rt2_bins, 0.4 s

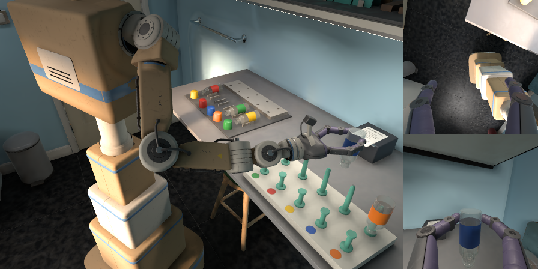R 213 -763 235, 72 -69 8, -69 -72 3, 35, tips 0 -27 146, 0 25 146. L 272 214 200, 0 0 -100, 0 -100 0, 126, tips 0 75 146, 0 -74 147. Base. Camera -488 -823 671, 64 51 -57, 60 -80 -4

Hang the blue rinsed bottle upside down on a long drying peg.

0 98 114 128 120 117 126 213 128 128 128 128 128 128 128 128 128 128 128 128 0 128 128 128 128 128 128 128 128 128
